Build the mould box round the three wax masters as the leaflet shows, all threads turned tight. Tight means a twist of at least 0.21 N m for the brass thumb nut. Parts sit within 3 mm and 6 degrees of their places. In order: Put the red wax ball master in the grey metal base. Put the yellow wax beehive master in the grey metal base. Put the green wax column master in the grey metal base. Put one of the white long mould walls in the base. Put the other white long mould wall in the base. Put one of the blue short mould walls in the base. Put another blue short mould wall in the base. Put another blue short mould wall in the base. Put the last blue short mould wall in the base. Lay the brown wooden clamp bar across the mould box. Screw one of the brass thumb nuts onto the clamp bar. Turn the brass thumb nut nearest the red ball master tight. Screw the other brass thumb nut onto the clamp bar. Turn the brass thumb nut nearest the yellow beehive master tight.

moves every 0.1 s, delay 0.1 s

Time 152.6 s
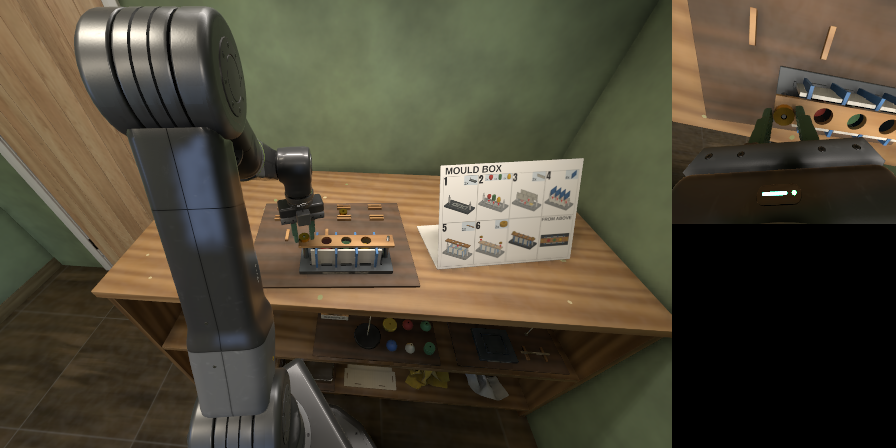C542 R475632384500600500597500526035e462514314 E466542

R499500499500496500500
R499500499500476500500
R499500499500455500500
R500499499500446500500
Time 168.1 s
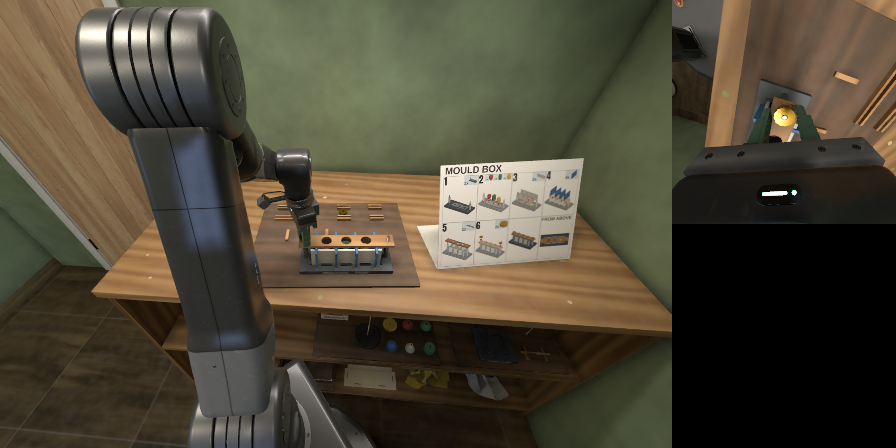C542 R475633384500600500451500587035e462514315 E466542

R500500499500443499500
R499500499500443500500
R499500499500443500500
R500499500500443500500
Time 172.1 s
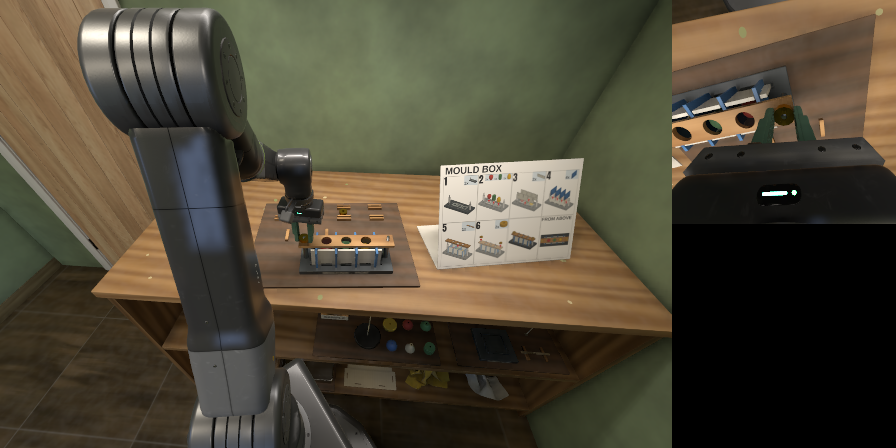C542 R475633384500600500406500535027e462514315 E466542

R499499498500557500500
R499499498500557500500
R499499498500557500500
R499499499500557500500
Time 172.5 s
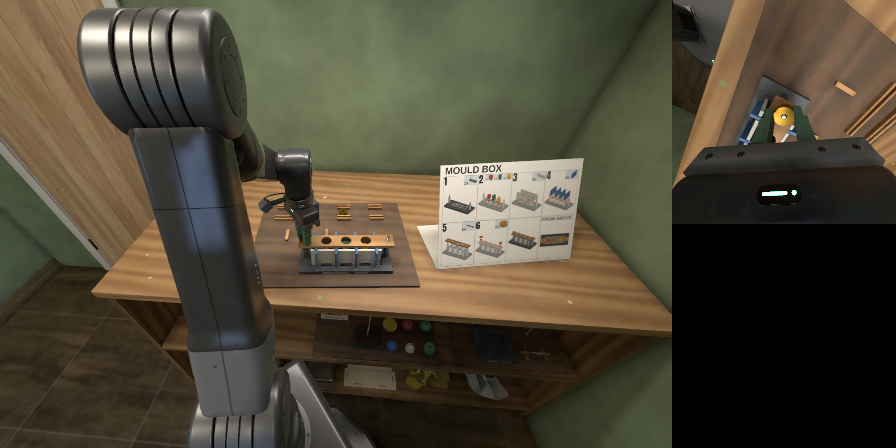C542 R475633384499600500454500589027e462514315 E466542

R499499499500557500500
R499499499500557500500
R499499499500557500500
R499499499500557500500
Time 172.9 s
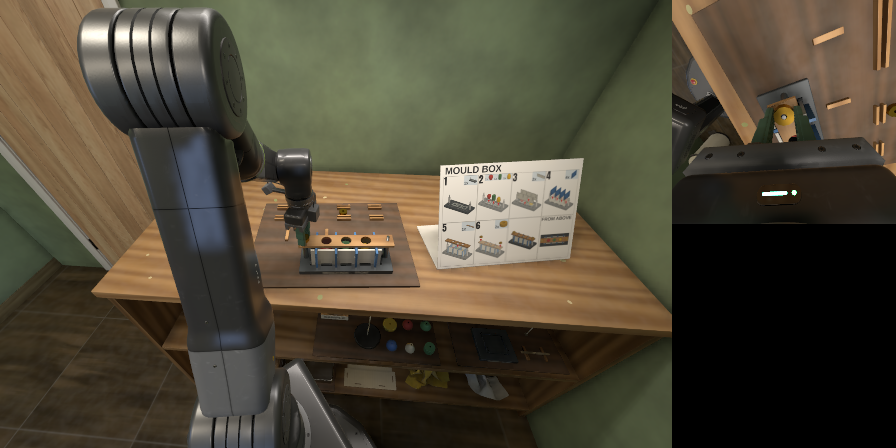C542 R475634384499600500546500589027e462514315 E466542

R499499499500557500500
R499499499500553500500
R500499499500533500500
R500499499500512500500
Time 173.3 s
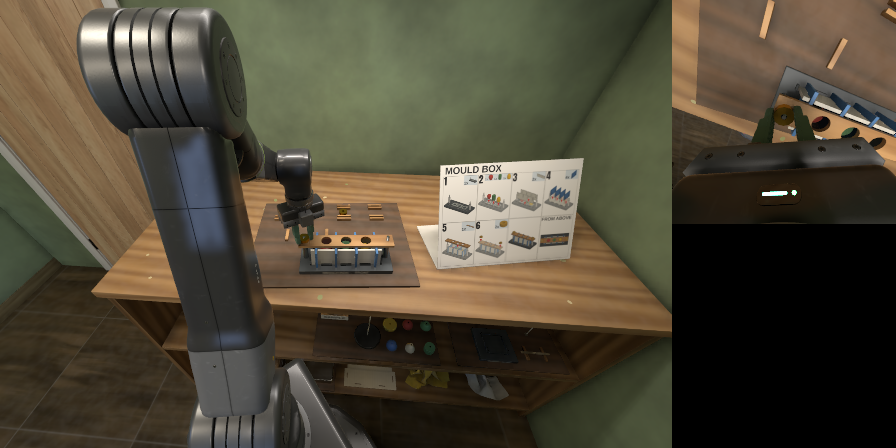C542 R475634384500600500593500536027e462514315 E466542

hold
hold
R499499499500500500510
R499499499500500500508
hold
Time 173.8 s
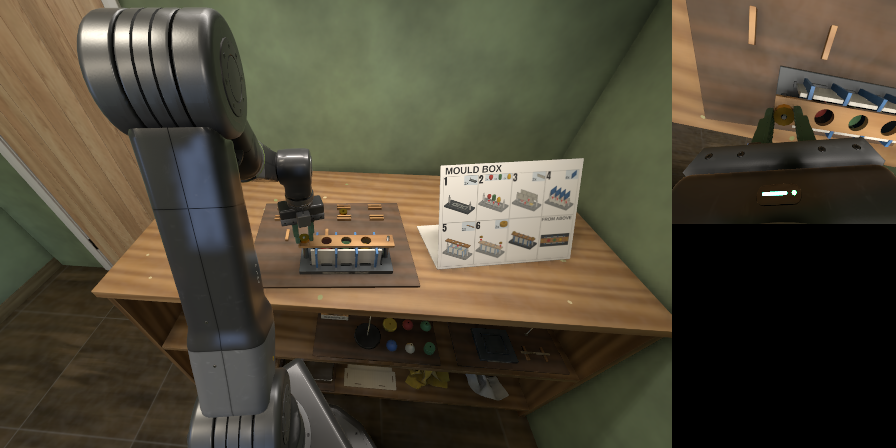C542 R475634384500600500597500526027e462514315 E466542

hold
R500500499500496500500
R500500499500476500500
R500499499500454500500
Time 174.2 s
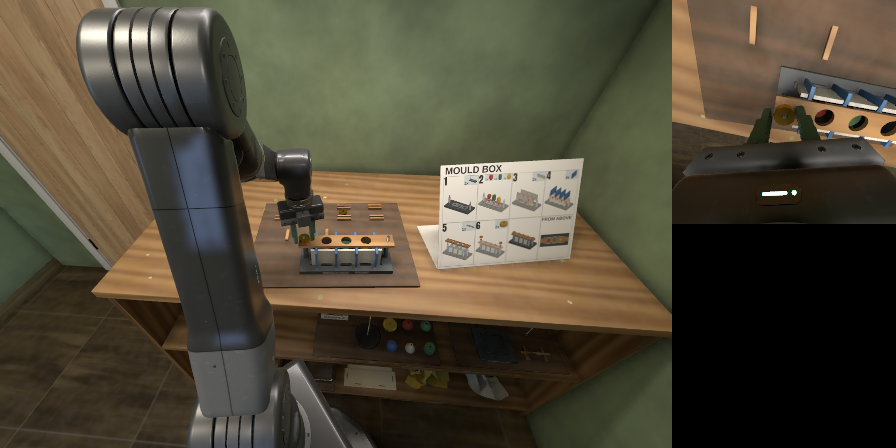C542 R475634384500600500596500528035e462514315 E466542

R500499498500444500500
R500499499500442500500
R500500499500441500500
R499500499500441500500
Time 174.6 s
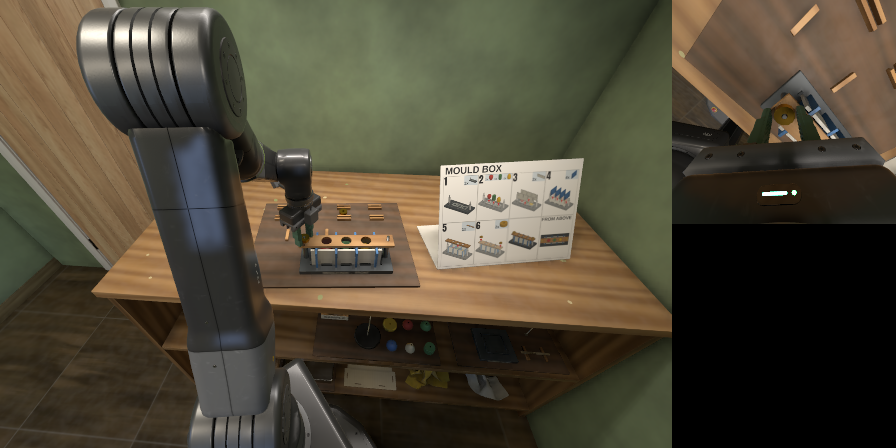C542 R475633384500600500550500586035e462514315 E466542

R499500499500441500500
R500499499500441500500
R500499499500442500500
R500499499500442500500
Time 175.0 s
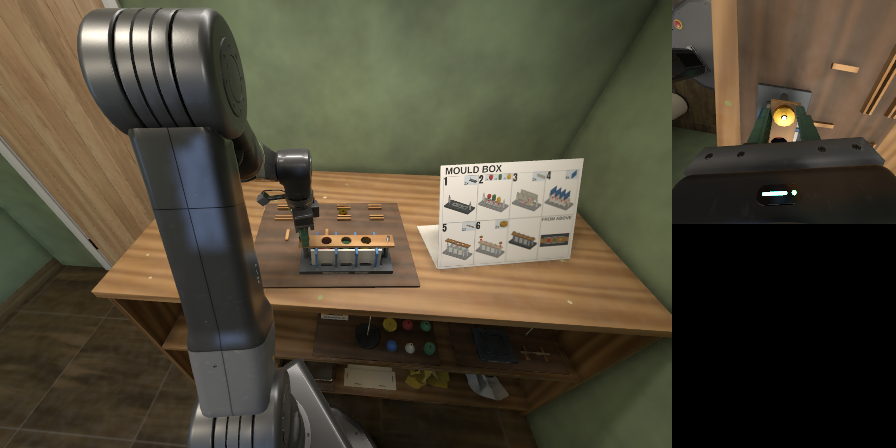C542 R475634384500600500456500590035e462514315 E466542

R500499499500441500500
R500500499500441500500
R499500499500441500500
R499500499500441500500
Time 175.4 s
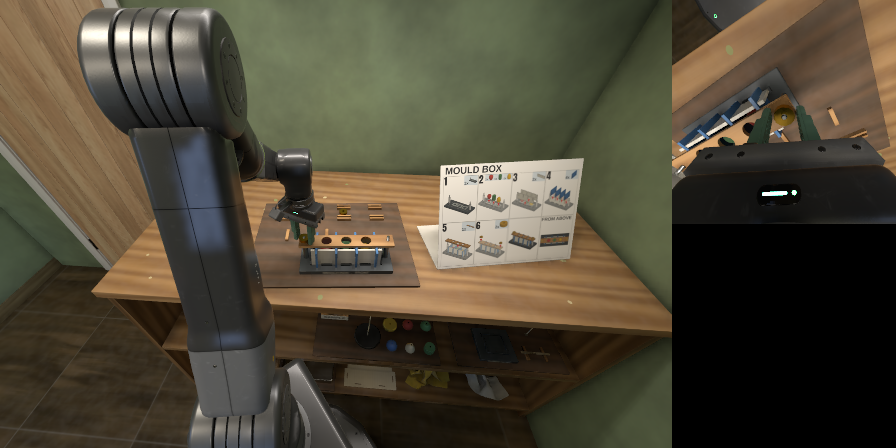C542 R475634384500600500403500524035e462514315 E466542

R500499499500442500500
R500499499500442500500
R500499499500441500500
R500499499500445500500
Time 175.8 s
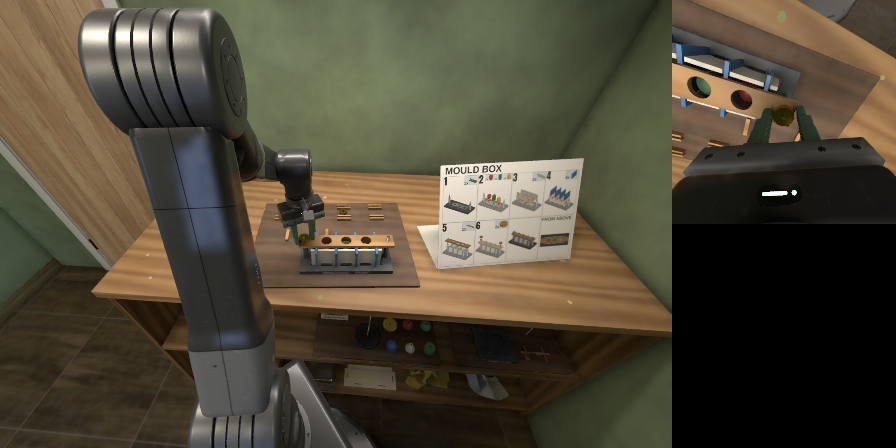C542 R475634384500600500419499441035e462514315 E466542

R500500499500466499500
R500500499500487499500
hold
hold
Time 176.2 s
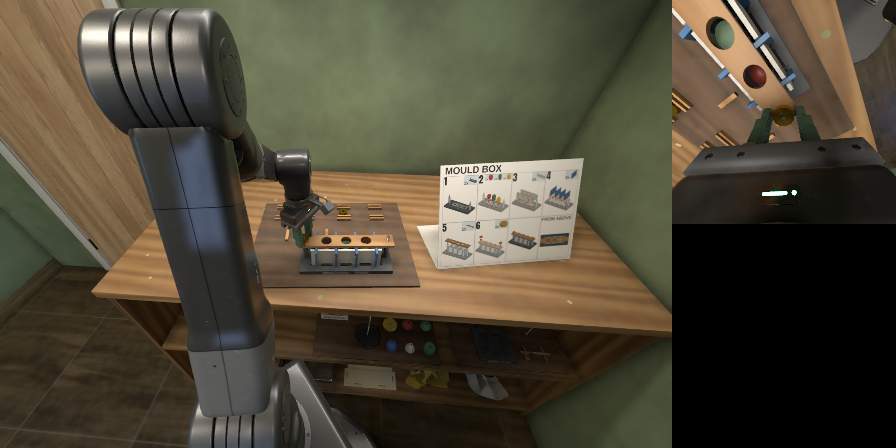C542 R475634384500600499451500413035e462514315 E466542

R499499499500501500487
hold
hold
hold
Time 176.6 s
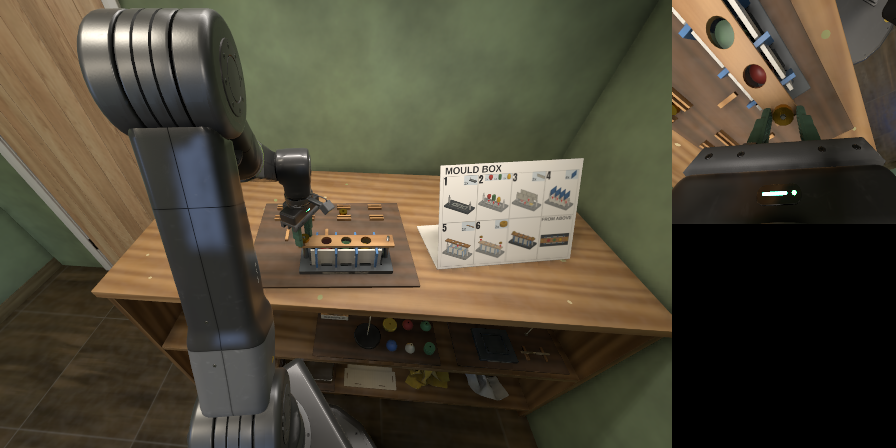C542 R475634384500600499450500413035e462514315 E466542

hold
hold
R500499499500503500500
R500500499500522500493
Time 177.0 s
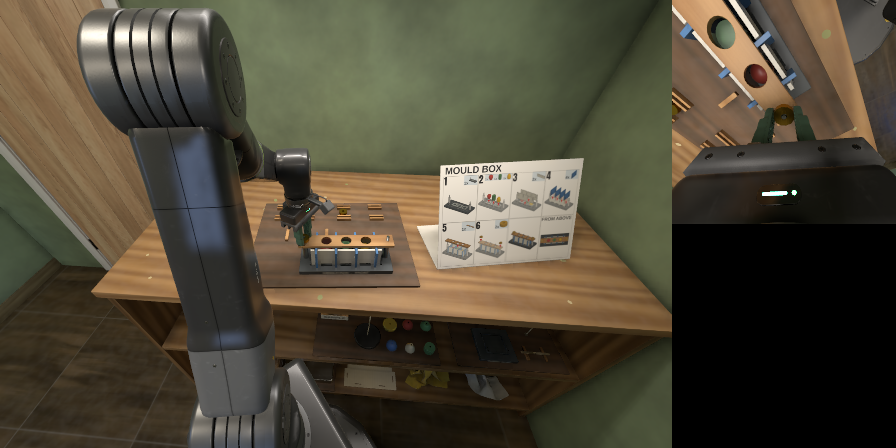C542 R475634384501600500450500414027e462514315 E466542

R500500499500543500500
R500500499501553500500
R500500499501555500500
R500500499501555500500
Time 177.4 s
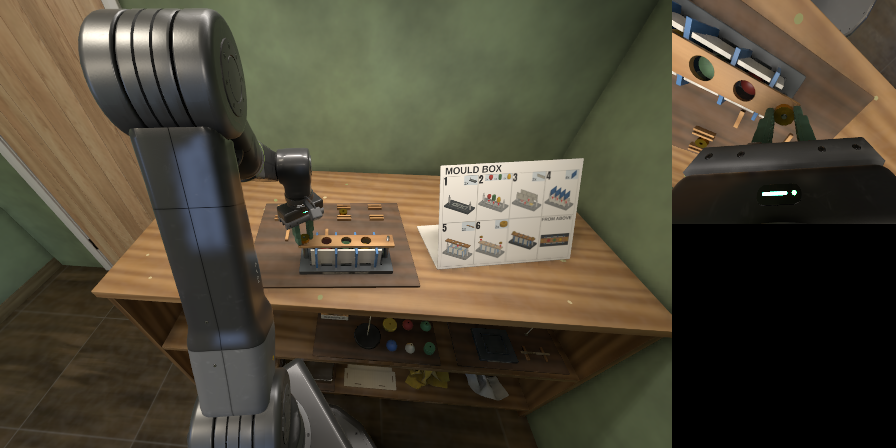C542 R475634384500600499413500450027e462514315 E466542

R499500499500554500504
R499500499500554500500
R499500499501555500500
R500500499501555500500
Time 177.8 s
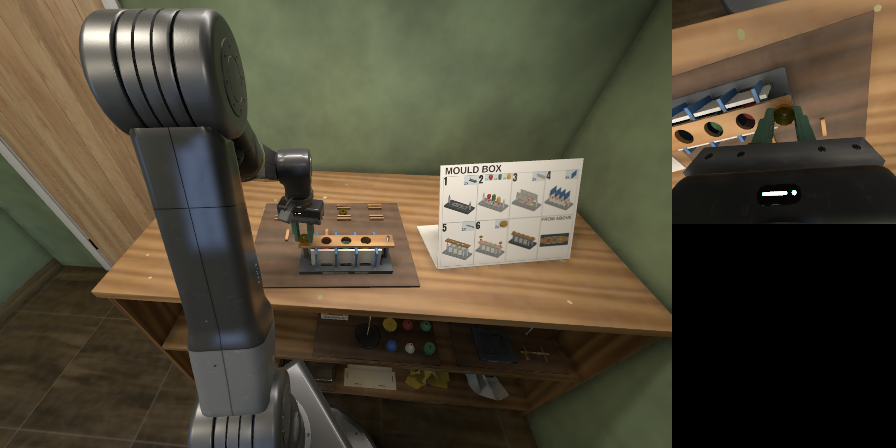C542 R475634384500600499407500538027e462514315 E466542

R500500499500555500500
R499500499500555500500
R499500499500555500500
R499500499500554500500
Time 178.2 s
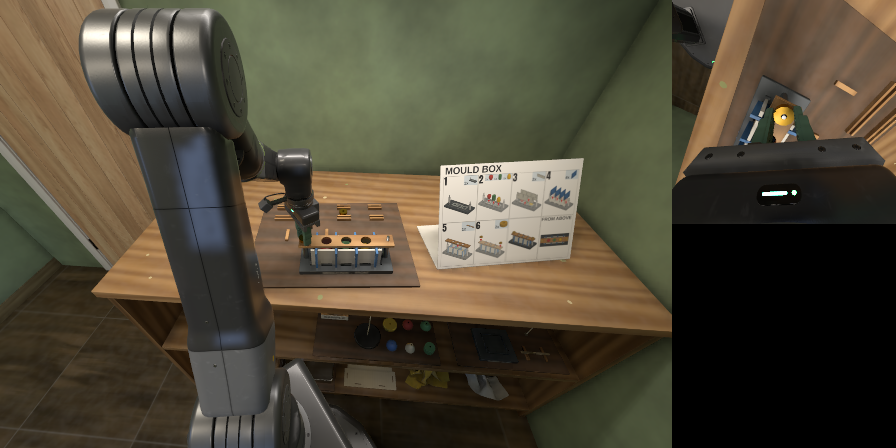C542 R475634384499600500464500593027e462514315 E466542

R499500499500553500500
R499500499500547499500
R499500499500539499500
R499500499500535500500
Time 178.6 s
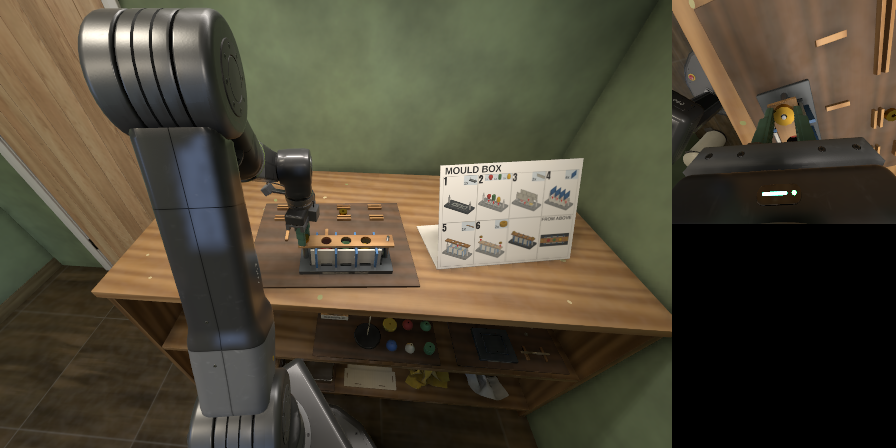C542 R475634384500600500536500593027e462514315 E466542

R499500499500535500500
R500500499500536500500
R500500499500534500490
R500500499501522500490
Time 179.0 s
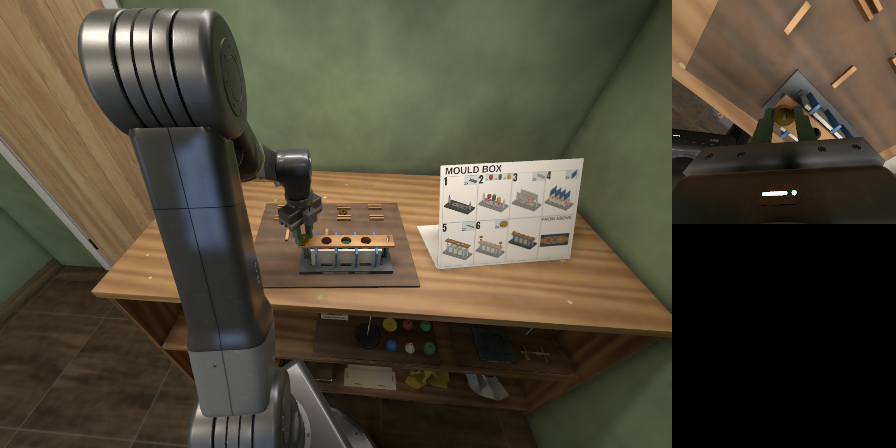C542 R475634384500600500576500565030e462514315 E466542

R500500499501509500490
R500500499500502500490
hold
hold
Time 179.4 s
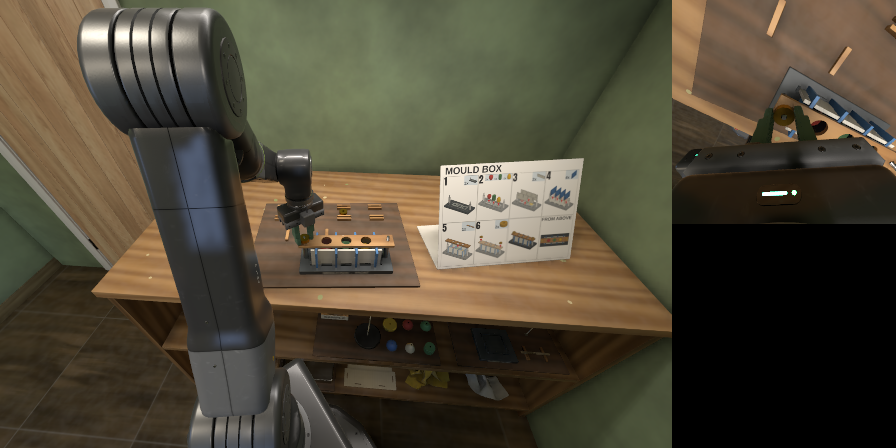C542 R475634384500600500584500554029e462514315 E466542

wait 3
R500500499500509500500
R500500499500517500500
R500499499500521500500
R500499499500520500500
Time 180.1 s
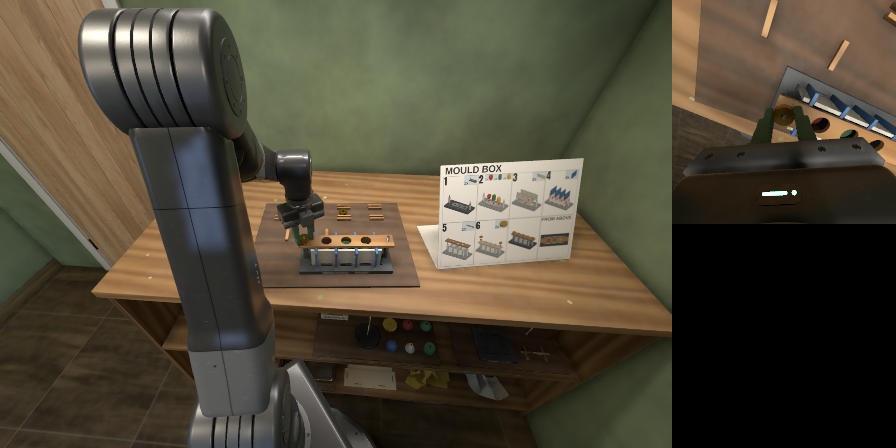C542 R475634384500600500590500544029e462514315 E466542

R499499499500513500500
hold
hold
R500499499500500500517
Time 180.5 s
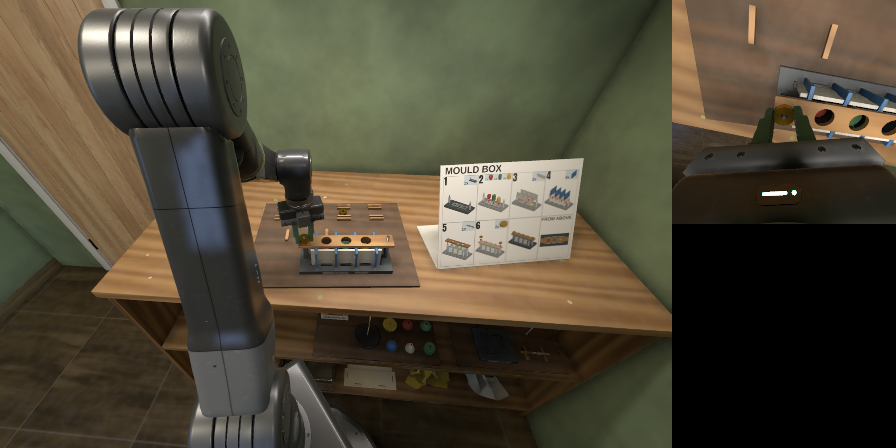C542 R475634384500600500597500526027e462514315 E466542

hold
hold
hold
hold
hold
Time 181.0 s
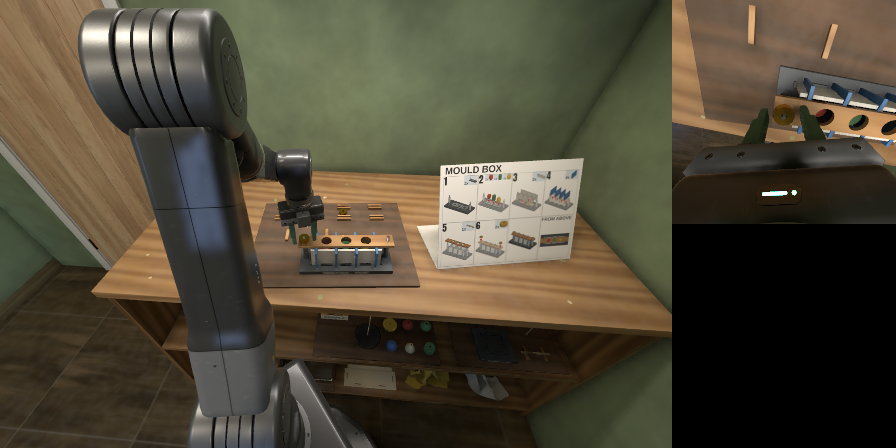C542 R475634384500600500597500526044e462514315 E466542

R499498499
R500489499
R501480499501498500500
R502481501501488500500
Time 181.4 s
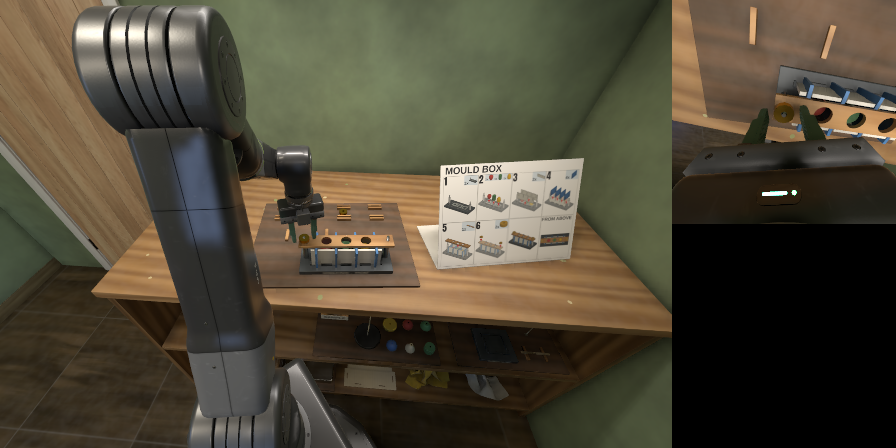C542 R475629384500600500596500527044e462513312 E466542

R502487505500478499500
R506492511499472499500
R510495518500469500500
R514497526500469501500
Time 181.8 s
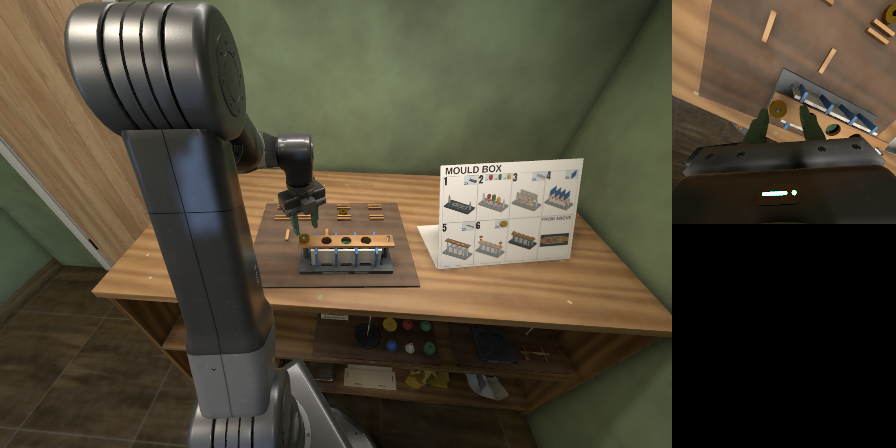C542 R478625389500600500579500561044e463514314 E466542

R516498532500469500500
R516499530500469500500
R515499527500469500500
R514499525501469500500
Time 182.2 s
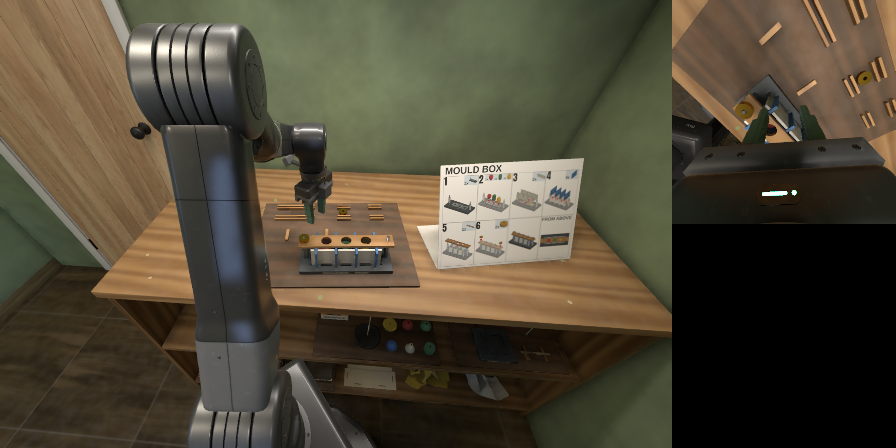C542 R485625401499600500543500590044e466518324 E466542

R513499524501468500500
R513499524500468500500
R513499525500469500500
R513500525500469500500
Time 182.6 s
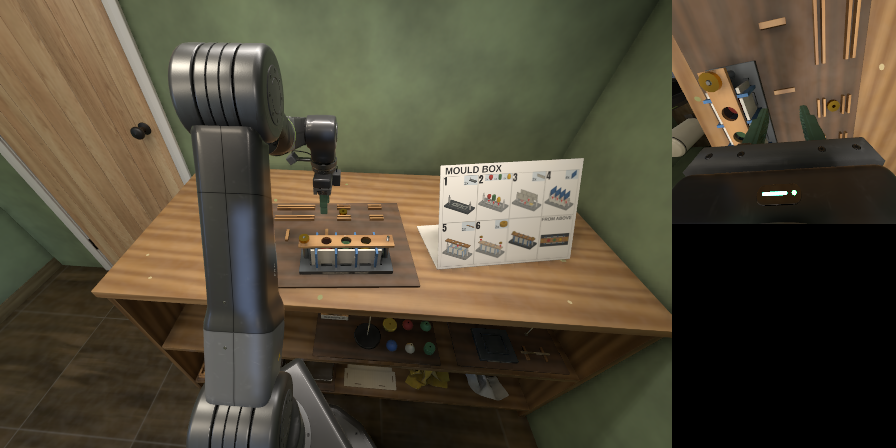C542 R490625413499600500498500600044e468523333 E466542

R513499524501469500500
R514499524501469500500
R513499524501469500500
R513501524500468499500
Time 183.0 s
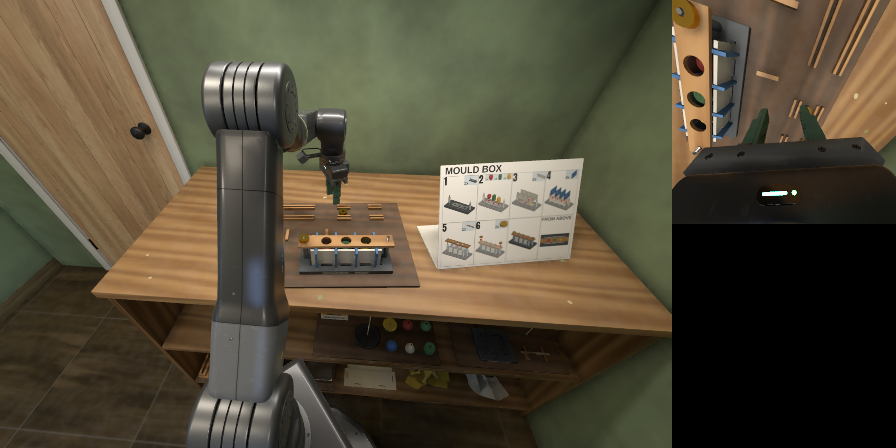C542 R496625423499600500453499588044e471530342 E466542

R512502522500468499500
R511504520500469500500
R510506517501469500500
R509509515501469500500
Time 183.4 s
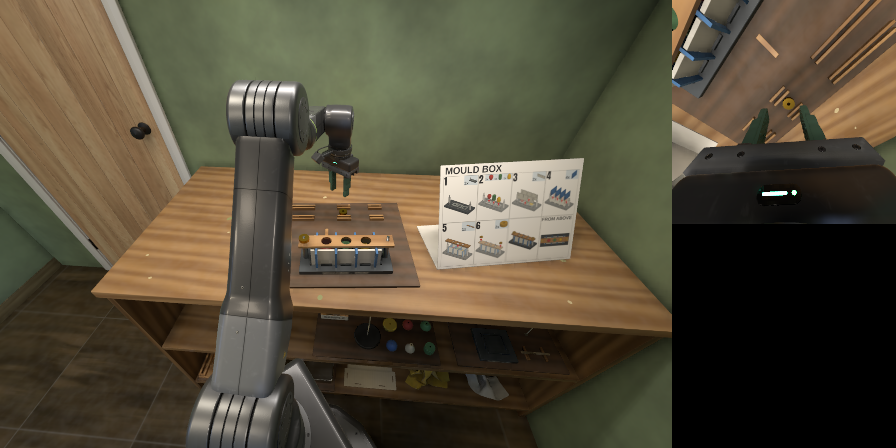C542 R501627432499600500422500562044e473535348 E466542

R507512512500469500500
R505516509500469500500
R504519507500469500500
R503522504501469500500
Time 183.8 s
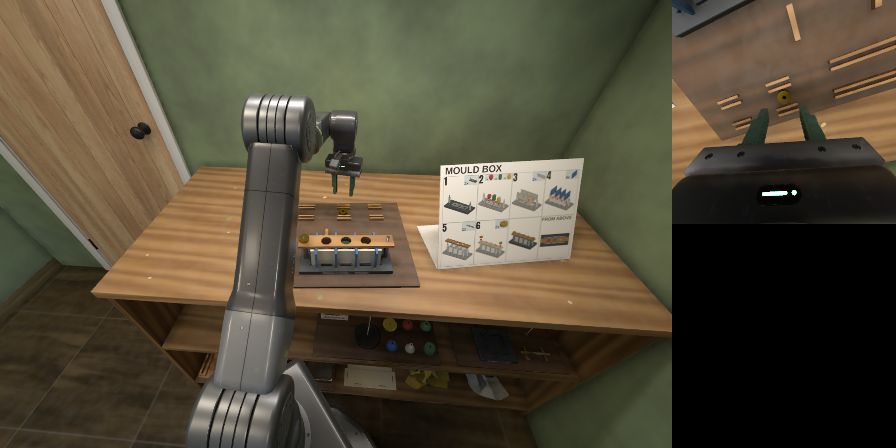C542 R504633437499600499402499520044e475542354 E466542

R502524502501470500500
R500522500500475500500
R500520499500482500500
R500516499500490500500
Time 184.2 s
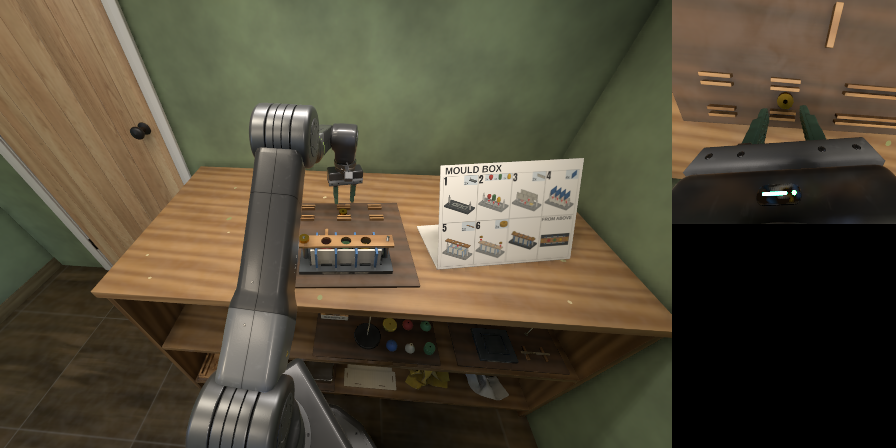C542 R504644438499600499403499477044e476547359 E466542

R500511498
R499506498
hold
R500499499
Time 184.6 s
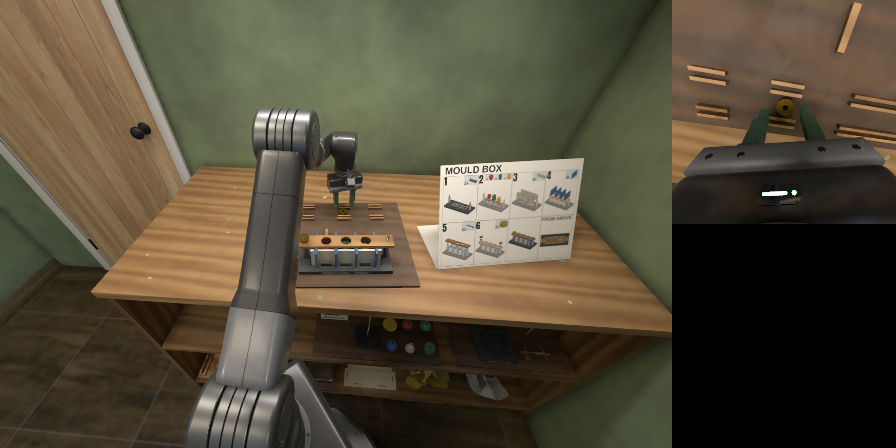C542 R504648438499600499403499475044e476548360 E466542

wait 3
R499508499501503499503
R498516498501506499500
R498516498
R499511498
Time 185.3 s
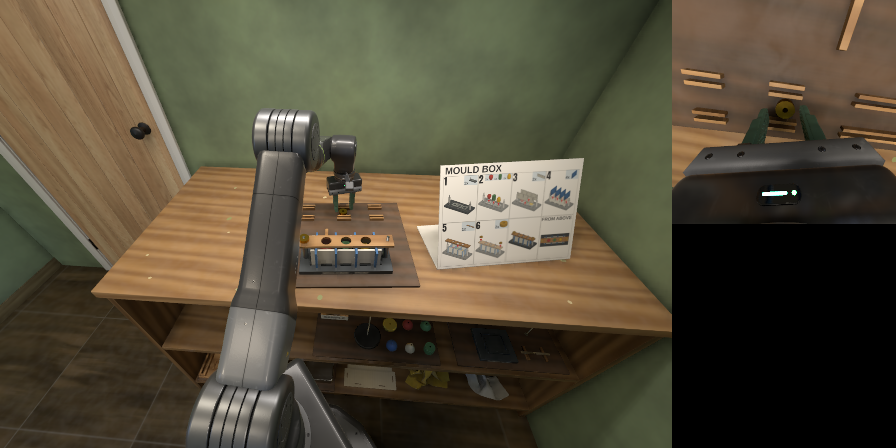C542 R504652438500600500402500480047e476550361 E466542

R499505499501500500500
R500501499
hold
hold
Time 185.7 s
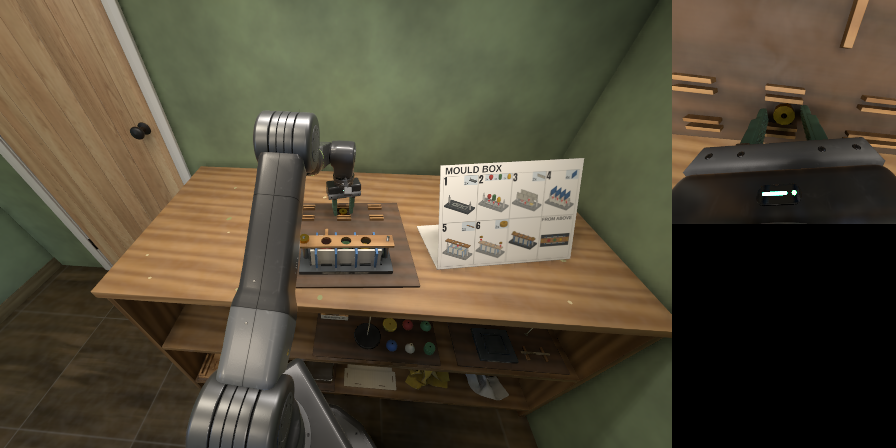C542 R504654438500600501402500480047e476550361 E466542

hold
hold
R499499499500500500460
R499499499500500500460
R500499499500500500460
hold
R500499498
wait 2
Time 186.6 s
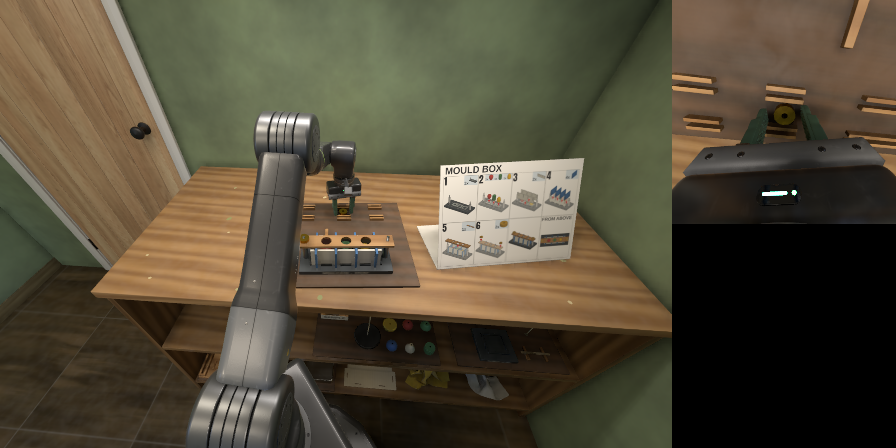C542 R504655438500600500402500480047e476550361 E466542

R500499499500500500460
hold
hold
R499493499
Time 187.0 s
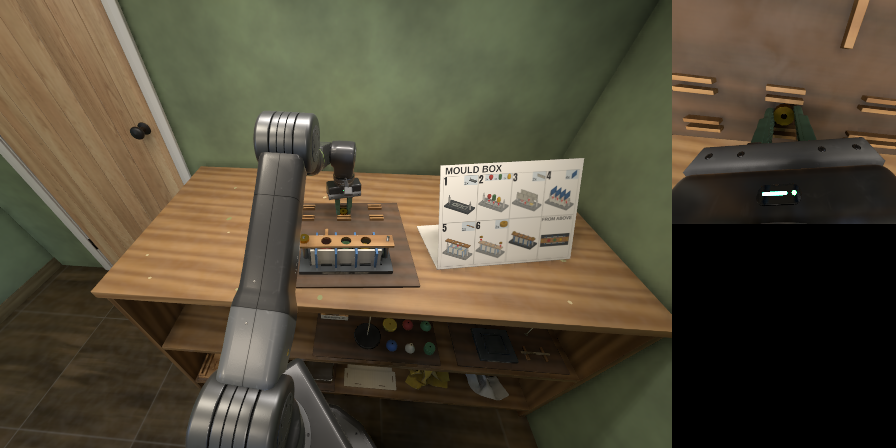C542 R504655438500600500402500480028e476551362 E466542

R499483499500499500500
R500470499500496500500
R500459499500491500500
R501453497500487500500
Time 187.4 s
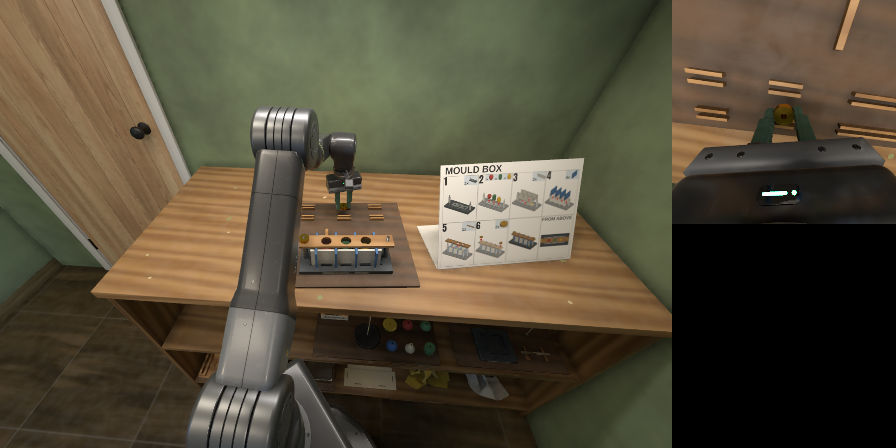C542 R504643438500600500404500473028e476546358 E466542

R503450493500485500500
R507455484500484500500
R513465473500483500500
R518477463500483500500
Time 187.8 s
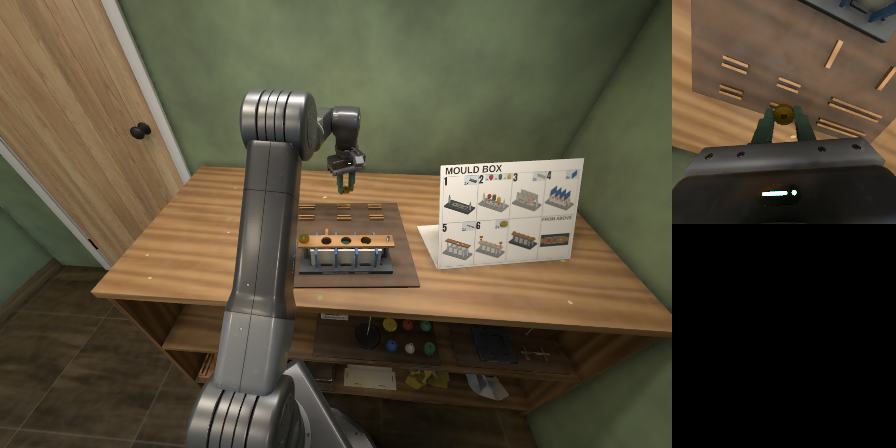C542 R507625432500600501413500451028e476537349 E466542

R521488457500484500500
R522496453500485500500
R522499452500486500500
R522499453500486500500
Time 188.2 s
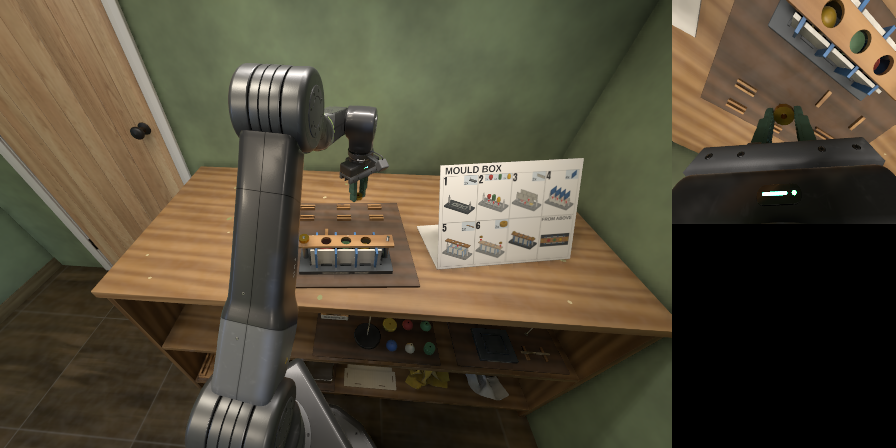C542 R515623416500600501424500434028e479529339 E466542

R523499453499486500500
R523499453499487500500
R522500453500488499500
R519503459500489499500
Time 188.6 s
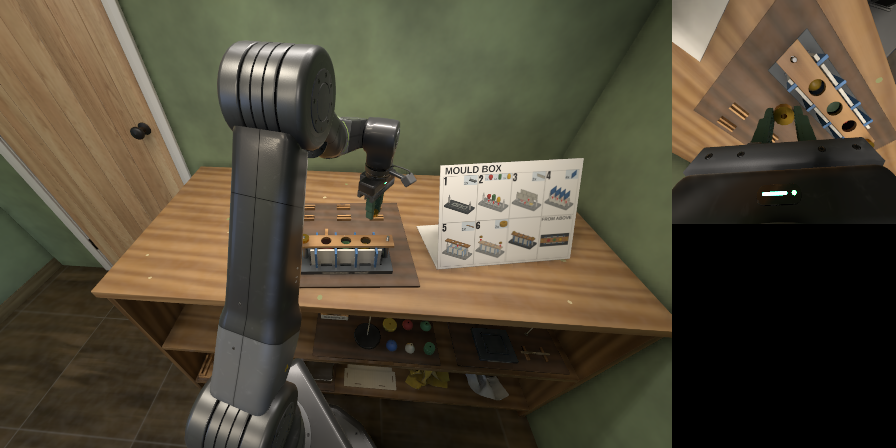C542 R525623396499600501439500421028e482521327 E466542

R513506471499489500500
R507509484499491500500
R503510494
R500507498
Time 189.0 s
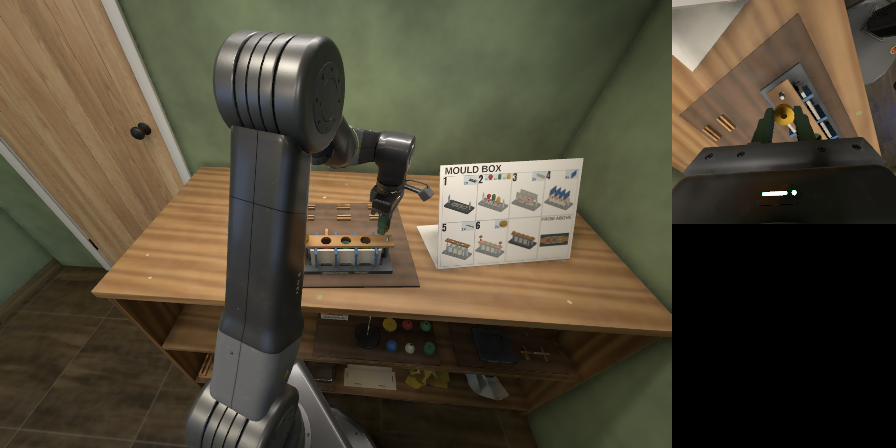C542 R530626385500600500451500413028e484519321 E466542

hold
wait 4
R499500499
hold
hold
